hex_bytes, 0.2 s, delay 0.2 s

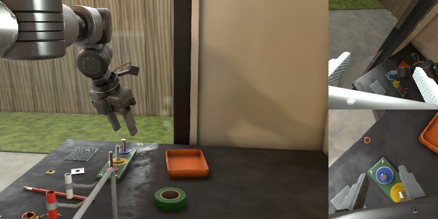R -108 269 833, 25 92 31, 78 0 -62, 52. L -399 -29 915, 84 43 34, 47 -25 -85, 110. Camera 350, 0 25 97, 100 1 0

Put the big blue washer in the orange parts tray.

7D27E585E80E8138068D08007FB800800800800000
